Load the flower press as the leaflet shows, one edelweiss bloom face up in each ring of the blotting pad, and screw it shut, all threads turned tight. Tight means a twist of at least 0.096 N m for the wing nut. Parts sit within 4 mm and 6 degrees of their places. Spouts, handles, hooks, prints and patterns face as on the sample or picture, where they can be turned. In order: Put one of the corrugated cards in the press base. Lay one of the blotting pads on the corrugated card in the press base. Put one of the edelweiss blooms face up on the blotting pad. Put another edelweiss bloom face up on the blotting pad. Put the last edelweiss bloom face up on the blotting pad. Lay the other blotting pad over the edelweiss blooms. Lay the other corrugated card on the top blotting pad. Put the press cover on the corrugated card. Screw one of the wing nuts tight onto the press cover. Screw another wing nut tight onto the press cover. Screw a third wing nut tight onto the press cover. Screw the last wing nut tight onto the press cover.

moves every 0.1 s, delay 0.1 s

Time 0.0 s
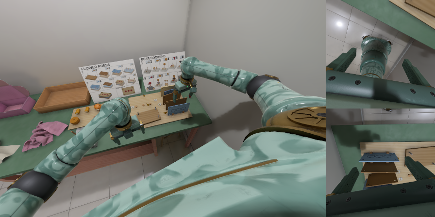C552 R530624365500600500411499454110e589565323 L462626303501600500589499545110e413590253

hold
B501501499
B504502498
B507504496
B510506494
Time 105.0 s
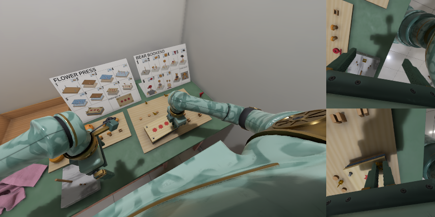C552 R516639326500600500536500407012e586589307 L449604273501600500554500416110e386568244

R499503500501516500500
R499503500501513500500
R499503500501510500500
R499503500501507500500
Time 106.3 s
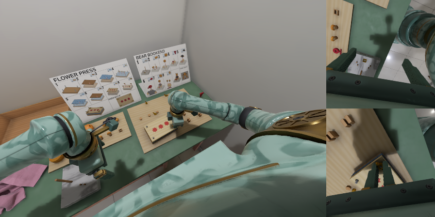C552 R516639326500600499513499401026e586589307 L449604273501600500554500416110e386568243

hold
R499496500501498500500
R498487501501493500500
R493482507500486499519
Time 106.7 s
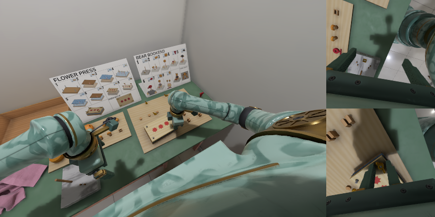C552 R516638326500600500515500401026e586588308 L449604273501600500554500416110e386568243

R480485519500478499500
R468491529500473500500
R463496534500472500500e456506513
R463499534500473500500e454505510
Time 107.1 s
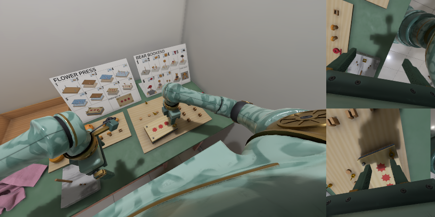C552 R506633335500600500548500412045e572588315 L450604273501600500554500416110e386568243

R463500534500473500500e453501509
R464503533500473501500
R469514529501471501500
R477523522501472500500
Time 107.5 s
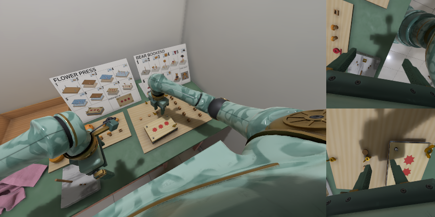C552 R490634350500600499579499439045e552588318 L450604273501600500554500416110e386568243

R489525511501478500500
R498521503501487501500
R501512500501494501500
hold
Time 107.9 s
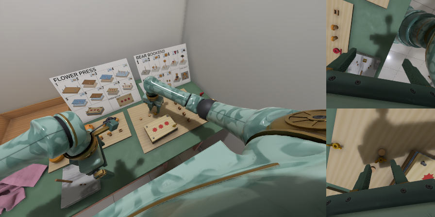C552 R486644354500600499593499464045e547589317 L450604273501600500554500416110e386568243

hold
R500507499500503500500
R500514499500505500500
R501514499500505500500
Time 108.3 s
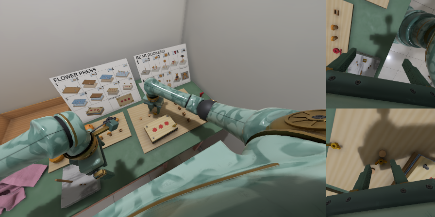C552 R485646354500600500592500462045e546590316 L450604273501600500554500416110e386568243

R501511500500504500500
R500508500
R500504500501501500500
R500501499
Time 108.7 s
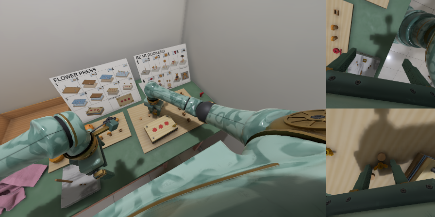C552 R486651355500600500591500458045e546591315 L450604273501600500554500416110e386568243

R500500499500500500460
R500500500500500500460
R500499500500500500468
hold
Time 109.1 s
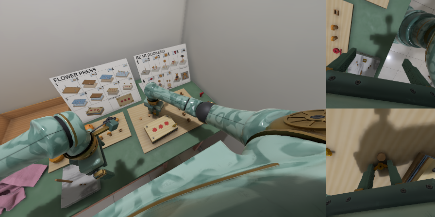C552 R485651354500600500590500457031e546591315 L450604273501600500554500416110e386568243

R500498500500499500500
R500489500500494500500
R501478500500487500500
R503466498500477500500
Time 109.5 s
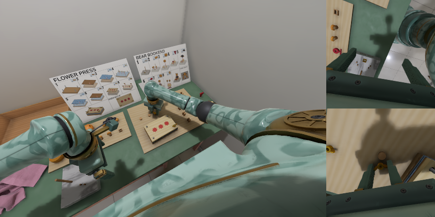C552 R486646354500600501594500466031e547590316 L450604273501600500554500416110e386568243

R507458495499469500500
R519464488499466500500
R531476480499465499500
R539486476499466499500
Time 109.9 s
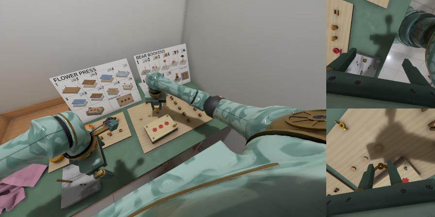C552 R493631350500600501599500515031e559586319 L450604273501600500554500416110e386568243

R539492476499469499500e542501492
R529501482499475499500
R516507489499482499500
R507506495499490500500
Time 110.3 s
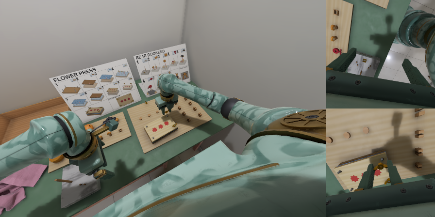C552 R505631342500600501586499551031e572587315 L449604273501600500554500416110e386568243

hold
hold
hold
R499508501500501500500
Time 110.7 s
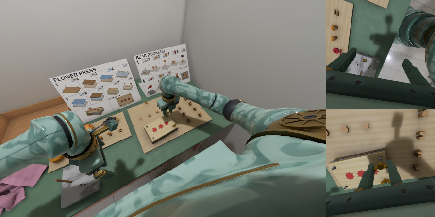C552 R506631342500600500585500553031e573588315 L449604273501600500554500416110e386568243

R498515502500502500500
R498515502500502500500
R499511501
R500509499
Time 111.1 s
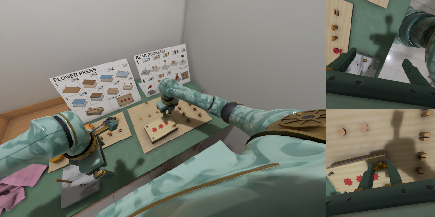C552 R505637343500600500586500551031e571590313 L450604273501600500554500416110e386568243

R501507499
hold
R500502500500504500500
R500502500500521500500
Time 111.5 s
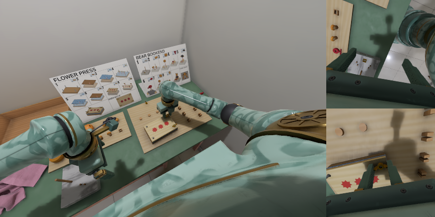C552 R505639343500600500587500549031e571591312 L450604273501600500554500416110e386568244

R500502500500539500500e497503497
R499502500500550500500
R499502500500555500500
R499502500501555500500
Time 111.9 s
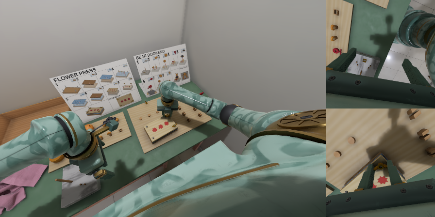C552 R505639343500600500598500482031e570591312 L449604273501600500554500416110e386569244

R499502500501555500500e498504498
R499502500501556501500
R499502500501556501500
R499502500501557501500e498502497
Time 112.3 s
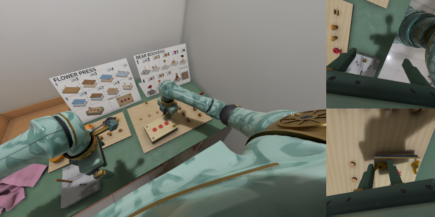C552 R505639343500600500554500416031e570592312 L449604273501600500554500416110e386568244

R499502501501556500500
R499502501501555500500
R499502501502556501500e499504497
R499502501502556500500
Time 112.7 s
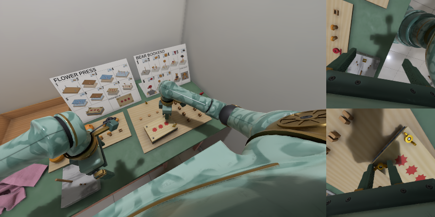C552 R505639343500600499473499404031e570592311 L449604273501600500554500416110e386568244

R499502501501556500500
R500502501502556500500
R500502501502556500500e499504496
R500502501501556500500
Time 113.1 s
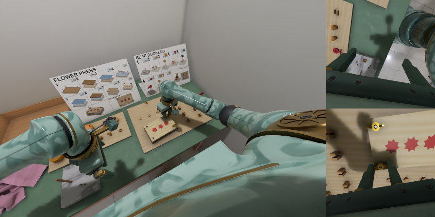C552 R505639343499600499410499456031e570593311 L449604273501600500554500416110e386568244

R500502501501556499500
R501502501501555499500e498502498
R501502501501554499500
R501502501501546499500
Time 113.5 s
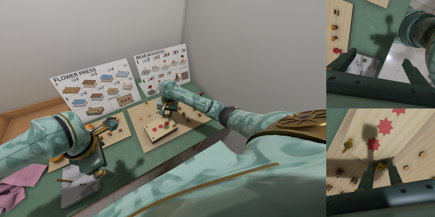C552 R505639343499600499406499535031e570593310 L450604273501600500554500416110e386568244

R501502501501534499500
R501502501501519499500
hold
hold
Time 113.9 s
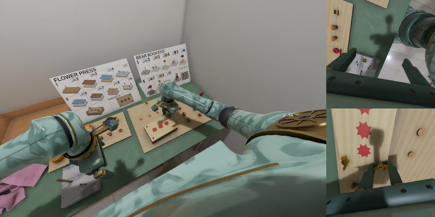C552 R505639343499600500422499563031e570593310 L449604273501600500554500416110e386568244

R500500500500500500500
hold
hold
hold
R501501500500499499511
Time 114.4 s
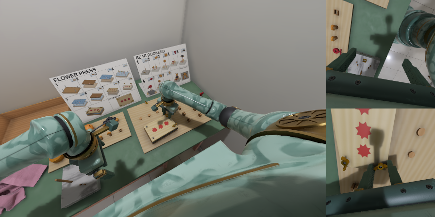C552 R505639343499600500422499563031e570593310 L449604273501600500554500416110e386568243

R501502501500497499500
R501501500500490499500
R500500499500481499500
R500499499500465500500
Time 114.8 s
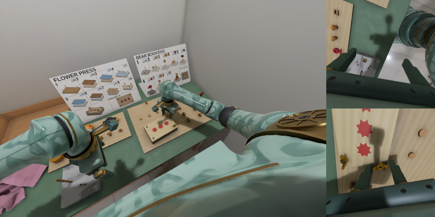C552 R506640343500600500416500554042e570593310 L449604273501600500554500416110e386568243

R500499500500452500500
R500498500500446500500e500500500
R500498500499445499500
R500499499499445499500
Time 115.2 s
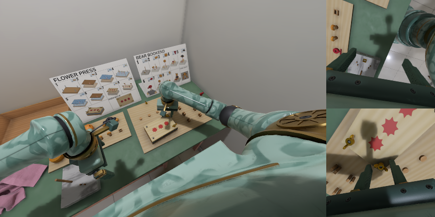C552 R505639343500600500401500485042e570593311 L449604273501600500554500416110e386568243

R500499499500445500500
R500499499500445500500e500501499
R500498499499445500500
R499499499499445500500
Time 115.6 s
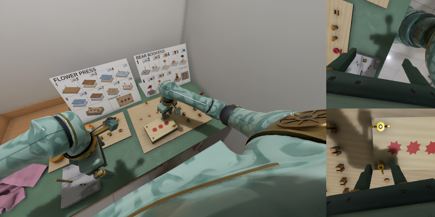C552 R505639343500600500445500417042e570592311 L449604273501600500554500416110e386568243

R500499500500445499500e499500500
R501500500500445499500
R500500500500444500500
R500500500500445500500
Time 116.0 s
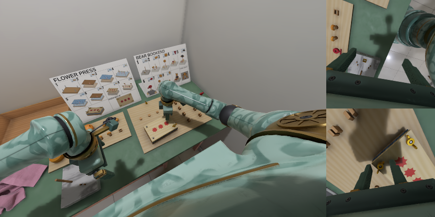C552 R505639343500600500525500403042e570592312 L449604273501600500554500416110e386568243

R500500499499446500500e500501500
R500499500499445500500
R500499500500445500500
R500499500500446500500e500500499
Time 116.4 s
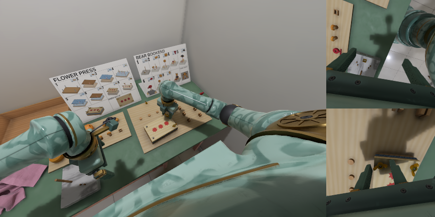C552 R505639343500600500589500454042e571591312 L450604273501600500554500416110e386568243

R500500500500445499500
R500500499500445499500
R500500499500446500500
R501499500499449500500e500501499
